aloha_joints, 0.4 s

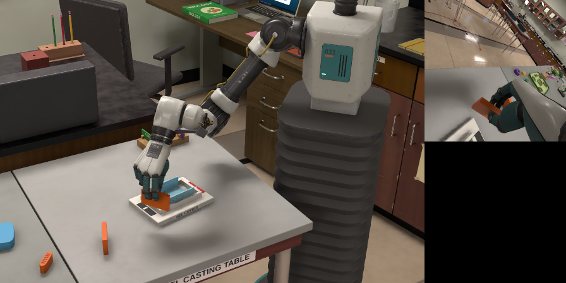R joints 16 33 109 26 -85 11, 501 -387 112, 1 -6 -100, 100 -5 2, 8, tips 15 36 124, 24 59 125, 6 59 125, -10 43 56, -22 42 51. Torso joints 381. Base. Camera 1820 201 1058, -83 -27 -48, -32 95 1
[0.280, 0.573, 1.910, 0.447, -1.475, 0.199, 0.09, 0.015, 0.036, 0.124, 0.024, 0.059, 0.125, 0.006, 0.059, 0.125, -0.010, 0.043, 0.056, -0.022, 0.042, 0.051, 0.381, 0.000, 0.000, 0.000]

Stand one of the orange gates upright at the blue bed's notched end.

[0.149, 0.635, 2.026, 0.283, -1.538, 0.523, 0.00, 0.016, 0.048, 0.120, 0.023, 0.053, 0.123, 0.006, 0.054, 0.122, -0.010, 0.043, 0.056, -0.021, 0.041, 0.052, 0.381, 0.000, 0.000, 0.000]
